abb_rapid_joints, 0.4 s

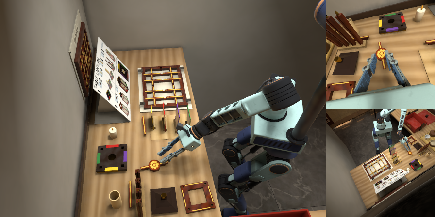R joints -81 49 -47 135 164 42 48, 472 310 74, 66 38 -65, 50 -87 -1, 30. Torso joints 369. Base. Camera 299 983 1173, 17 -65 -74, -97 -25 0
MoveAbsJ [-81.4,49.3,-47.3,134.9,163.6,42.4,48.3], vmax, fine, tool0;
g_MoveTo 30.0;
Set_torso [368.9];
Set_base [0.0,0.0,0.0];

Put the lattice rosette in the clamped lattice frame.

MoveAbsJ [-87.2,62.8,-52.0,133.5,164.4,48.7,60.3], vmax, fine, tool0;
Set_base [0.0,-0.2,0.0];
